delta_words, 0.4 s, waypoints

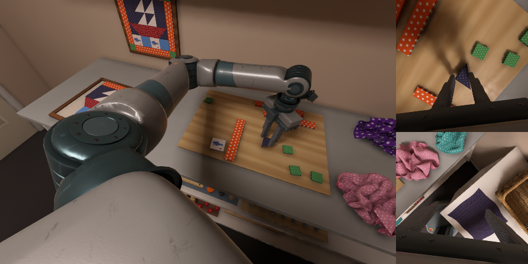R 538 308 -122, 0 100 0, 32 0 -95, 128. L 271 541 417, 0 100 0, 35 0 -94, 38. Base. Head 52 50. Camera 582, 0 77 64, 100 0 0

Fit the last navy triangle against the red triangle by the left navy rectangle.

R left 1 L left 161 up 29 away 46 ccw 15 close 8 B500500500 E500500
